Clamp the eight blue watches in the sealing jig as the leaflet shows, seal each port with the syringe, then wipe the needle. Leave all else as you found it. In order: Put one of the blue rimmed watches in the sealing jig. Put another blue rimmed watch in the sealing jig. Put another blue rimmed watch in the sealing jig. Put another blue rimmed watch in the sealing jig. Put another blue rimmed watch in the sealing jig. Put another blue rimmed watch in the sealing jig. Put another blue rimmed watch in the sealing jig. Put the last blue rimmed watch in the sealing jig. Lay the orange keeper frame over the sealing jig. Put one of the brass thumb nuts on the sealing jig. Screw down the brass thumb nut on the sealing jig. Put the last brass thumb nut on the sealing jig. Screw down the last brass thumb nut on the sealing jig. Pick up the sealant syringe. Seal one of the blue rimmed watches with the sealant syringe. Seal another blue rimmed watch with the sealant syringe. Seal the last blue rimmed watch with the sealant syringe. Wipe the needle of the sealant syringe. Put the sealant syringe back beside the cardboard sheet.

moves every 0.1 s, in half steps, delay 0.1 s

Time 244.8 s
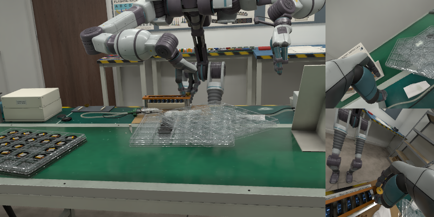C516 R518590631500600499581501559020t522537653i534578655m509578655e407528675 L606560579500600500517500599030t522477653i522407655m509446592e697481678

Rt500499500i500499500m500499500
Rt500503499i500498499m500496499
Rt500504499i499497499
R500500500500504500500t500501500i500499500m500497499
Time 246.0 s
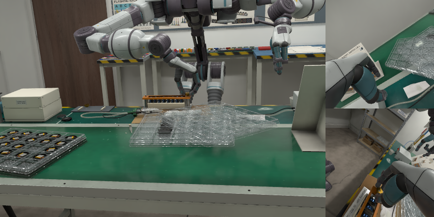C516 R518590631499600501599501486016t521539653i534577654m509576654e396528687 L605560579500600500517500599030t522477653i522407655m509446592e697481678

R498500500498578498500t500504499
R498500500498576498500
R500500500498576500500
R500498500498576500500
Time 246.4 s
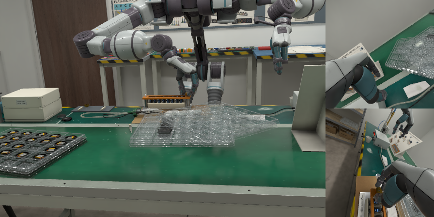C516 R518590631500600501577501436016t522540653i534577654m509576655e393533694 L605559579500600500517500599030t522477653i522407655m509446592e697481678

R500498498498574500500
R500498498498566500500t500503499m500498499e534552497
R500498498498546500500t500501500i500499500m500499500
R500500498498524502500t500501500i500501500m500501500
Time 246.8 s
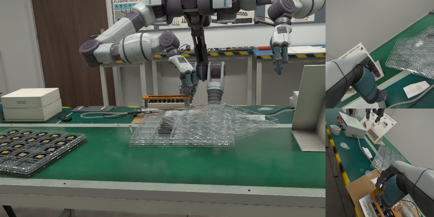C516 R518589631501600501537501407017t522539653i534576654m509575654e399546697 L605559579500600500517500599030t522477653i522407655m509446592e697481678

R500500500498498502500t500500499m500502500
R500500502500476502500t500500499i500501500
R500502500500448502500i500501500m500502500
R500502500500424500500t500497500i500503500m500504500e459432498
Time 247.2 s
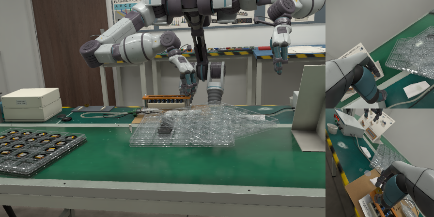C516 R518589631499600501542501409019t522538652i535578654m509577654e400547696 L605559579500600500517500599030t522477653i522407655m509446592e697481678

R498500500500414498500t500495501i500505500m500507500
R500498500502416498500t499495501
R500498498502418498500i499503500m500503500
R500498498502420498500
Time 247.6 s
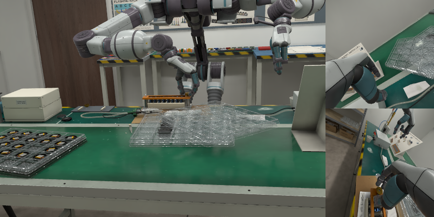C516 R518590631498600500585501448030t522533653i535583654m509584654e393533694 L605559579500600500517500599030t522477653i522407655m509446592e697481678

R500498498502422498500
R502500498502420498500
R502500498502416500500
R502500500502414500500t500504500i500498500m500498500
